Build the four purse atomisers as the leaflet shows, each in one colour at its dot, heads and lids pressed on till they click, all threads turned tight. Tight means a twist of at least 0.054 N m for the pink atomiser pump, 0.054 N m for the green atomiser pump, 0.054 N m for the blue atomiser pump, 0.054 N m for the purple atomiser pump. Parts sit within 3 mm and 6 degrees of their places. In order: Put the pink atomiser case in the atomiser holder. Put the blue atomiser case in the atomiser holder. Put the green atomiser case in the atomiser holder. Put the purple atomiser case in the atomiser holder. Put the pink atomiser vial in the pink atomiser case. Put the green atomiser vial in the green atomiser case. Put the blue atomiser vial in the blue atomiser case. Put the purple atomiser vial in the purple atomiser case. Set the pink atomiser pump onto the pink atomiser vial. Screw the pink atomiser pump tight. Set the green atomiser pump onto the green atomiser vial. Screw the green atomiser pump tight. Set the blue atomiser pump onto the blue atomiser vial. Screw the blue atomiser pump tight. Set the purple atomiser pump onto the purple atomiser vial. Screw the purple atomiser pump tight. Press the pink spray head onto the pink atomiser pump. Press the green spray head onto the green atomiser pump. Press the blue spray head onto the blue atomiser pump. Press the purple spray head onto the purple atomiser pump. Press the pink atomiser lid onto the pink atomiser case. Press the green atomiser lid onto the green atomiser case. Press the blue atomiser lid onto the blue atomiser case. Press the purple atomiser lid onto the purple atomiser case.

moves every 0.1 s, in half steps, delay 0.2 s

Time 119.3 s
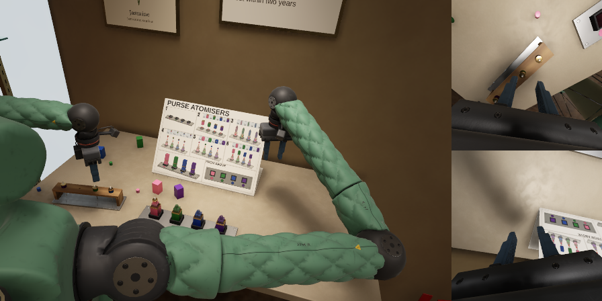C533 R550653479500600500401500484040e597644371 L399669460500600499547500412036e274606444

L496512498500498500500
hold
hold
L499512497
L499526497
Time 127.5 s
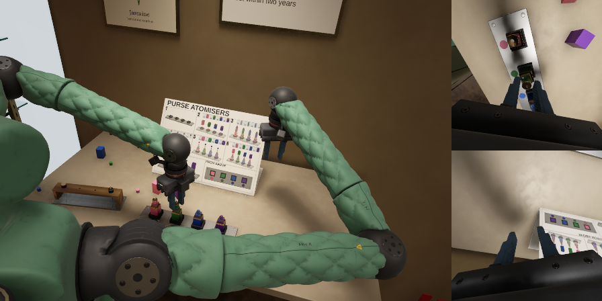C533 R550653479500600500401500484040e597643372 L470677440500600500576500565018e351585458

L498498499500600500500
L499498497500600500500
L499498497501604498500
L499498497501604498500
L499498497501604498500
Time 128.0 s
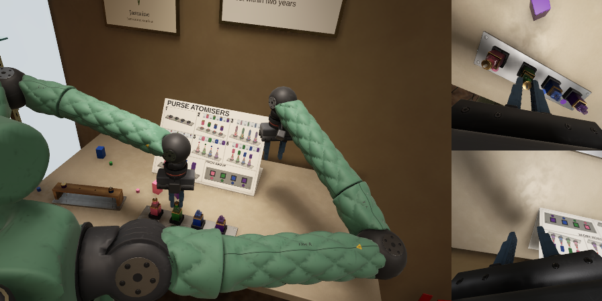C533 R550653479500600500401500484040e597643372 L470677440500600500596500472016e349595461

L499498497500602500500
L499498497500602500500
L499498497501600498500
L499498497501602498500e502526505
L499498497500602500500
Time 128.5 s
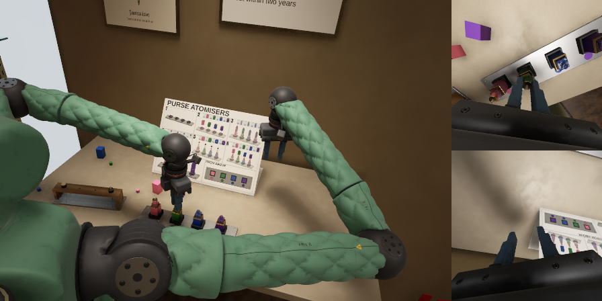C533 R550653479500600500401500484040e597643372 L470677440500600500530500405016e348603463

L499498497500600500500
L499498497500600500500
L499498497500604500500
L499498497498604499500
L499498497498602499500
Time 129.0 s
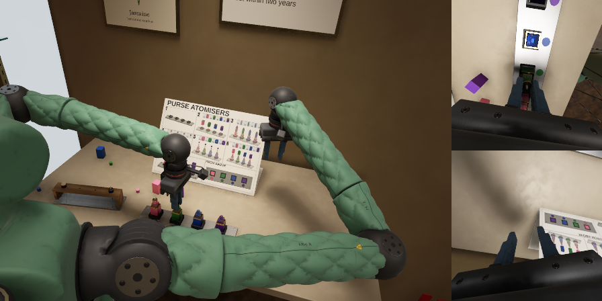C533 R550653479500600500401500484040e597643372 L470677440500600500437500422016e347608464

L498498499501604498500
L499498497501600498500
L499498497500600500500
L499498497500604500500
L499498497500604500500
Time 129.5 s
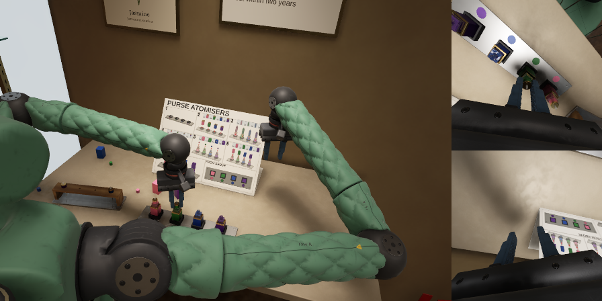C533 R550653479500600500401500484040e597643372 L470677440500600500400500507016e347614465

L497498496500602500500
L497498496500600500500
L499498497500604500500e504512502
L499498497500596500500
L499498497500558500500
